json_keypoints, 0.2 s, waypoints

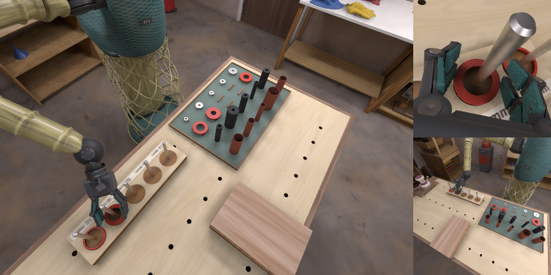R 795 -529 965, 69 -26 -68, -36 -93 -1, 70. Base. Camera 1072 -383 1697, -37 35 -86, 63 78 4
{"arm": {"points": [713.0, -498.0, 1046.3, 811.4, -487.6, 965.1, 779.2, -571.1, 964.6]}, "base": [0.0, 0.0, 0.000]}

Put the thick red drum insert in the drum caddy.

{"arm": {"points": [712.8, -497.4, 1038.2, 809.6, -491.4, 956.9, 780.7, -566.1, 956.5]}, "base": [0.0, 0.0, -0.001]}
